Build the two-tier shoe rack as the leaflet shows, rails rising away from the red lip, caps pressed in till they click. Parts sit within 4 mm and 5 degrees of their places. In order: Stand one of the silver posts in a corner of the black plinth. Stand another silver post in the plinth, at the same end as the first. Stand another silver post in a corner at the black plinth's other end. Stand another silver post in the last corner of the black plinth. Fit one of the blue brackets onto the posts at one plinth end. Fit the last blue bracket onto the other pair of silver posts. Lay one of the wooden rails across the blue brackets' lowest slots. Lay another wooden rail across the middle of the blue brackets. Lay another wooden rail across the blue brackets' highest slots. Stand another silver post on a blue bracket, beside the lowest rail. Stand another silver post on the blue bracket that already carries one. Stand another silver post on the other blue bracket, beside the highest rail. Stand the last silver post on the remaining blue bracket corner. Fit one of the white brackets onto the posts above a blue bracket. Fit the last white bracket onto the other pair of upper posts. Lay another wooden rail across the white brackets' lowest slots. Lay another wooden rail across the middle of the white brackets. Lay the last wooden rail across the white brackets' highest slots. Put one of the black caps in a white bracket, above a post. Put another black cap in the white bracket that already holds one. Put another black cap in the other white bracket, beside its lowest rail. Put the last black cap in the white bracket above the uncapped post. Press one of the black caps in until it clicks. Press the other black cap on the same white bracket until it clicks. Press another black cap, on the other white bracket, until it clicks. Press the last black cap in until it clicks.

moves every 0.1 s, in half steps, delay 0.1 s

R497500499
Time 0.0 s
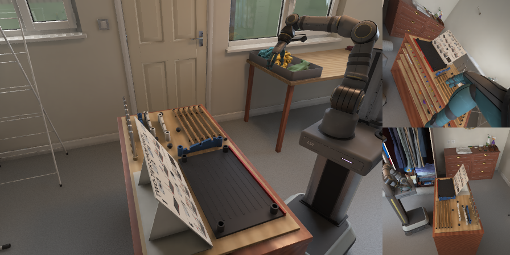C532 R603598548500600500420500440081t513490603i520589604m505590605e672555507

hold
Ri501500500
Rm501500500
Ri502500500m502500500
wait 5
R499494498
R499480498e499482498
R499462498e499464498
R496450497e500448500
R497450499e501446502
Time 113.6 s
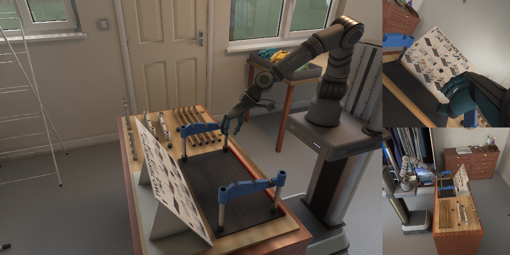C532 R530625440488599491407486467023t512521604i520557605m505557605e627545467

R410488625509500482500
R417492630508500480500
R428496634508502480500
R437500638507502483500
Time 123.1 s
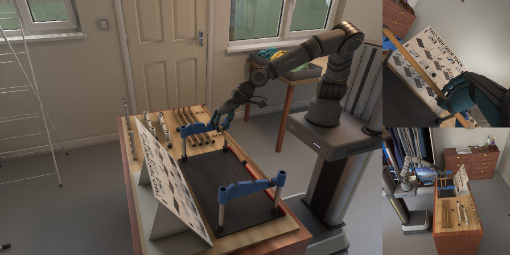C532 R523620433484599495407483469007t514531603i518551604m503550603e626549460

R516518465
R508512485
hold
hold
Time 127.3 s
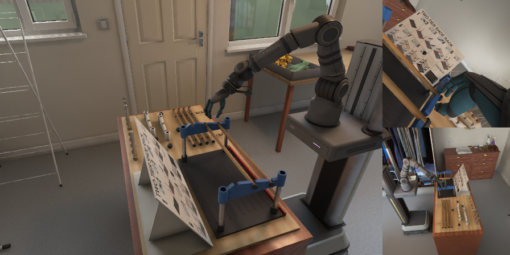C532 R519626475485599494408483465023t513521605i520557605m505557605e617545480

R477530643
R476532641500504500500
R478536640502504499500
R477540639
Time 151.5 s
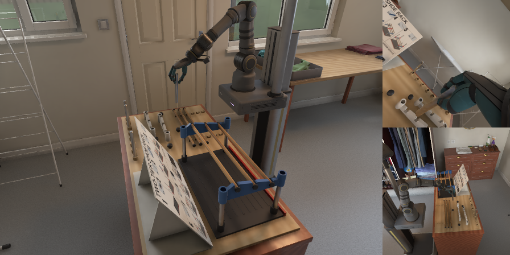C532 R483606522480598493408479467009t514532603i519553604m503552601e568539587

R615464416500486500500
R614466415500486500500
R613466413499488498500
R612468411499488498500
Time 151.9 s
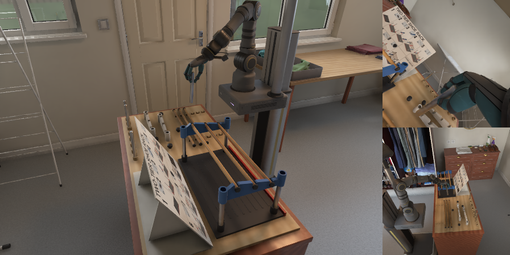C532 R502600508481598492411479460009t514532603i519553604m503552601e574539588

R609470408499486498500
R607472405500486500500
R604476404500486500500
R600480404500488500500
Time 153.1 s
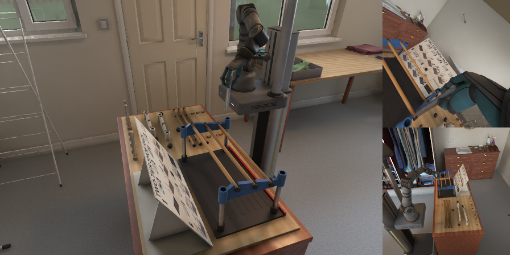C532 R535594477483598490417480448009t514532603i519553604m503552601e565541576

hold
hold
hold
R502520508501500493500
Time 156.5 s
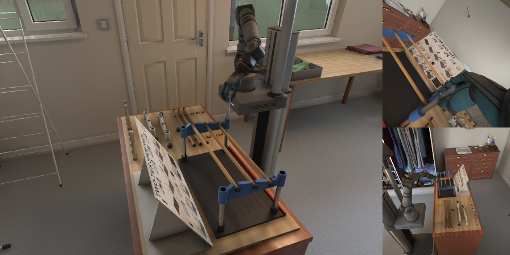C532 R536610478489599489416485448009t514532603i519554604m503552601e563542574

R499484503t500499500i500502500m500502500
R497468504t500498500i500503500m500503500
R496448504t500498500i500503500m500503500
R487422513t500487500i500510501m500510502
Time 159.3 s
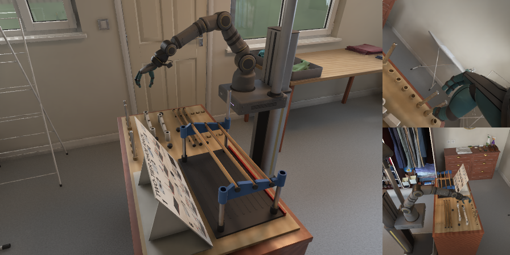C532 R436617540483598493408481465039t512513604i520565606m505565605e535551586

R369552538499508503500
R386550532
R409544523499506503500
R440534514
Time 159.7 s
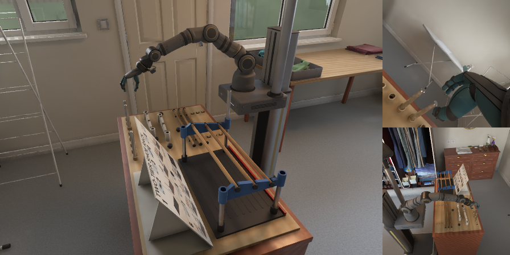C532 R416625546482598493407481469039t512513604i520565606m505565605e519568587

R463526507
R481516503501502502500
hold
hold
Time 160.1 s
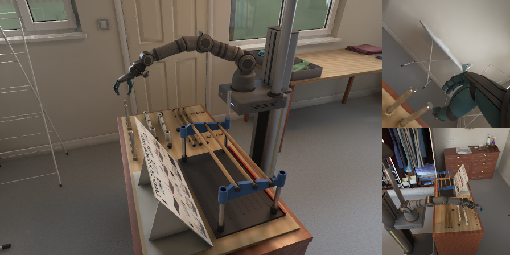C532 R407630548481598493407480471039t512513604i520565606m505565605e514578586

hold
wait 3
R503498501
hold
hold
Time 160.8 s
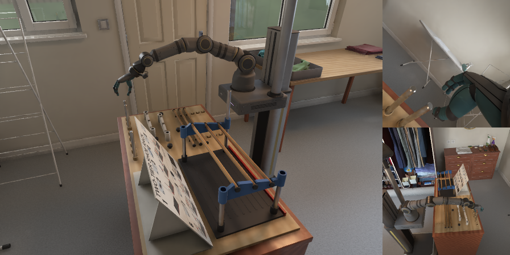C532 R407631548480598494407480471039t512513604i520565606m505565605e514579585

hold
R500500500
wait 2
R502534499t500502500i500498500m500499500
R504566498t501506499i500496499m500497499
R504596498t500501500i500499500m500499500
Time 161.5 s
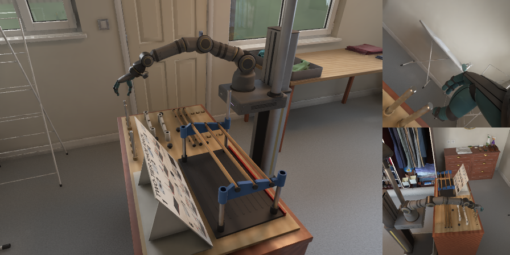C532 R407631548480598494407479471039t512514604i520565606m505565605e514579585

R502598499t500505500i500497500m500497500
R501584502t500499501i500501500m500500501
R501562502
R501536502i500501500
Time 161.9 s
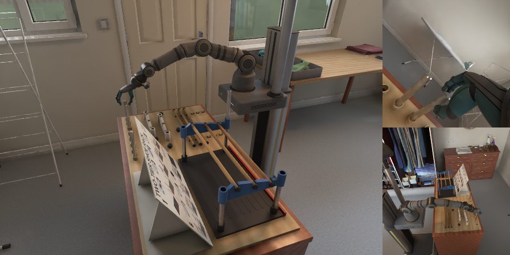C532 R408646548481598494406480471032t513518604i520562605m505563605e512584584

hold
hold
R500500500
hold
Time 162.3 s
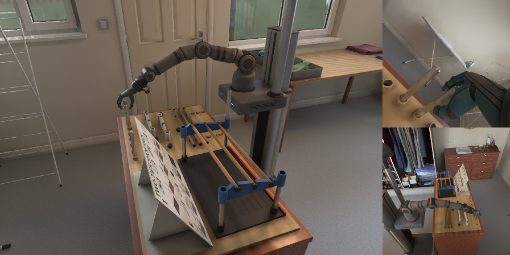C532 R408651548481598494406480471035t513516605i520563605m505563606e511586584

hold
Rt500505500i499498500m498497500
Rt500509499i500495499m498495498
Rt500509499i500495499m499495498
Rt501509499i500495499m499495498
Rt501508499i500495499m500495498
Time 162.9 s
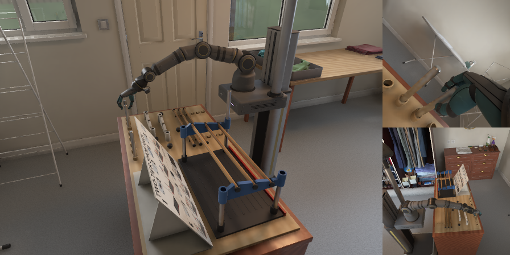C532 R408651548481598494406480471024t513523604i519559605m504559604e511586584

Rt502508498i499495499m500495498
Rt502508498i499495499m500495498
Rt501508498i499495499m500495498
Rt500508498m500495498
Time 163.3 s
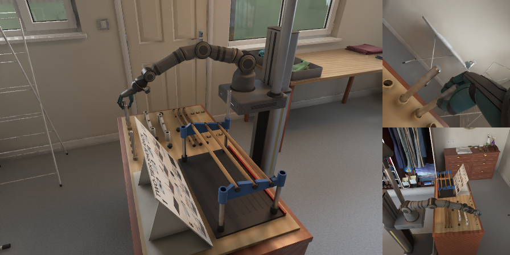C532 R408651548481598494406480471011t514530603i519555604m503554602e511586584

Rt499509497i500495498
hold
hold
R501492502
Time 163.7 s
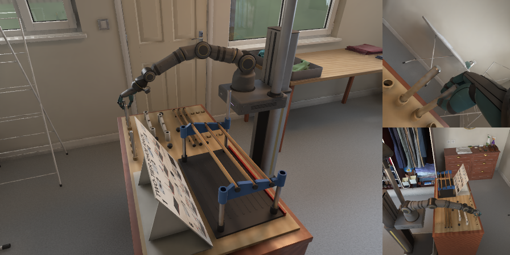C532 R408651548481598494406480471009t514531603i519554604m503552602e511586584

R501482502
R501464502
R503446501
R521420498500498500500
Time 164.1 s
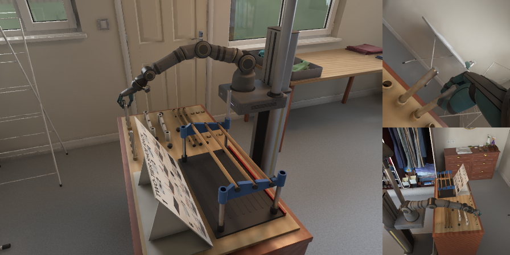C532 R408649548481598494406480471009t514531603i519554603m503552602e512585584

R548402494500496500500
R582400486500494500500
R603412483500494500500
R584442485
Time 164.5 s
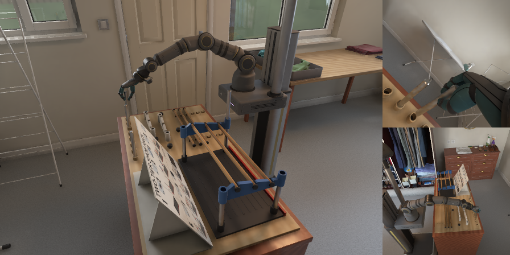C532 R413635547480598494407479469009t513531603i519554603m503552601e517572586

R554468491
hold
hold
hold
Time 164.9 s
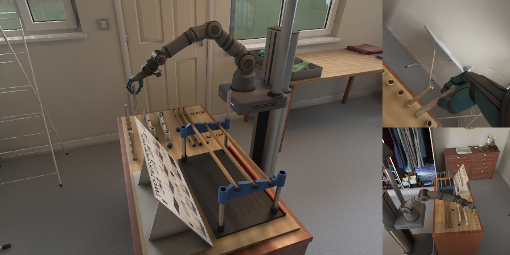C532 R424628545480598493408479468009t513531603i519554603m503552601e525561586

hold
R538480486500496500500
R579460470500494500500
R615442452500492500500
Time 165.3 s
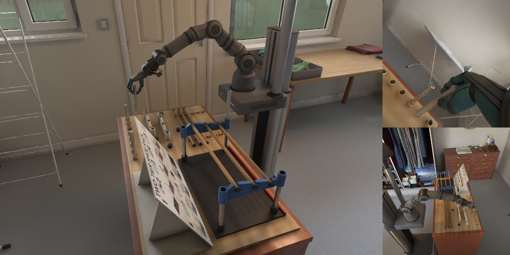C532 R426627544481598493408479467009t513531603i519554603m503552601e526560586

R626438444500492500500
R626440435500490500500
R623442428499490498500
R618442419501492497500
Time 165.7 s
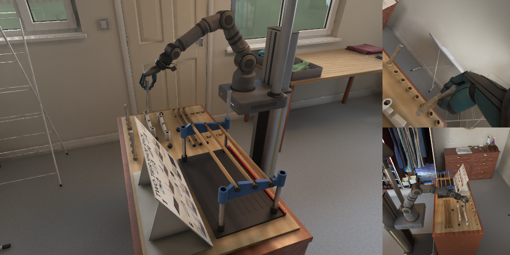C532 R445618535480598492410479463009t513531603i519553603m503552601e540549584

R615444412501492497500
R607444405500492500500
R601446397500492500500
R593448390500492500500
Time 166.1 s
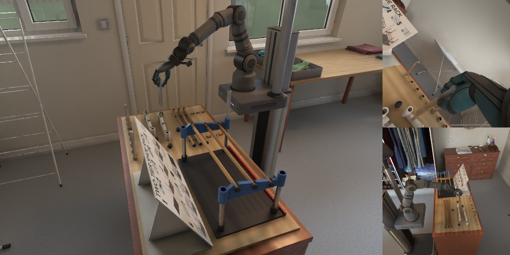C532 R463609520481598491411479459009t513531603i519553603m503552601e553543581

R586450384500492500500
R578454377499492498500
R570454372499490498500
R561458367499490498500
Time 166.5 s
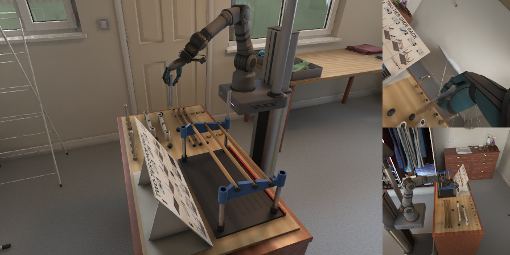C532 R477601502482598491413479455009t513531603i519553603m503552601e558542578

R553460363500490500500
R544466358500492500500e464540426
R535472358500492500500
R525482374498492501500
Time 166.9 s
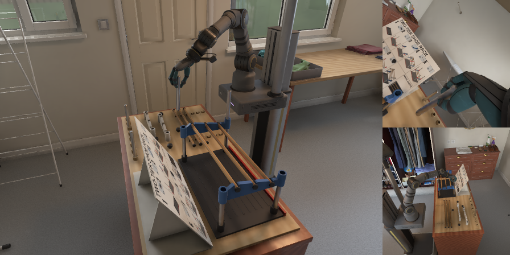C532 R485595480482598490415480450009t513531603i519553603m503552601e555546569

R516490396
R507498428498496501500
R502504454
R500506478
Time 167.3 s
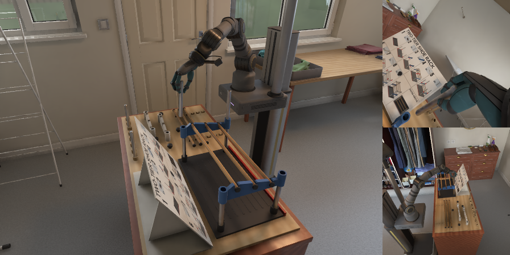C532 R488594463483598490417480448009t513531603i519553603m503552601e549555557

hold
hold
hold
hold
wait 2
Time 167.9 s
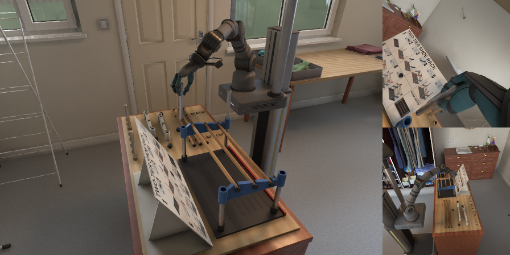C532 R488595461483598489417480448009t513531603i519553603m503552601e549557554

R497498504
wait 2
R501520506501500493500
R502542508502500486500
R502556508502500486500
R499552507501500488500
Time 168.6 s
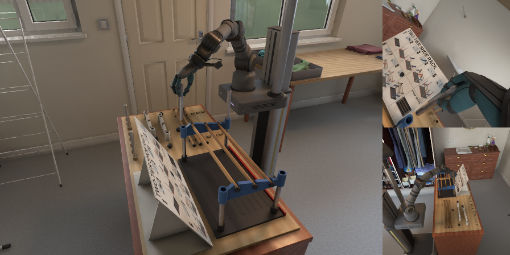C532 R488597462485598490417482448009t513531603i519553603m503552601e548557554

R500540504
R500528504
R499516503
hold
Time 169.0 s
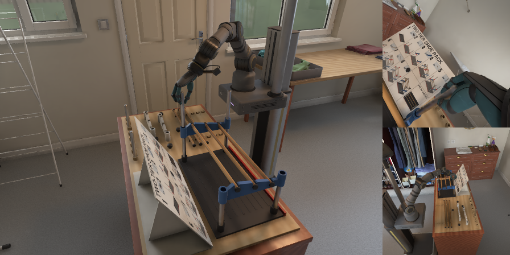C532 R489605462490599490416487448009t513531603i519553603m503552601e547558554

hold
hold
hold
R499514503
R499528503
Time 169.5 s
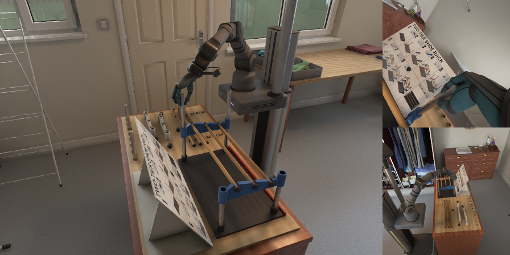C532 R489606462490599490416487448009t513531603i519553603m503552601e547558554

R499530503
hold
hold
hold
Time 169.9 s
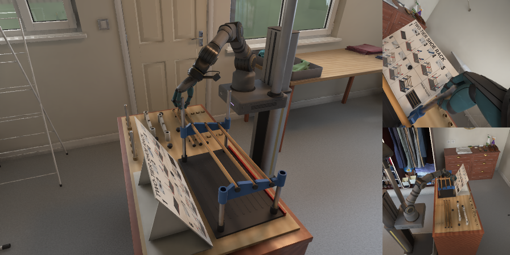C532 R489610462490599490416487448009t513531603i519553603m503552601e547558554

hold
Rt500506498i500497499m500497499
R499496503t500502500i500499500m500499500
R499492503t500499500i500501500m500501500
R499484503t500499500i500502500
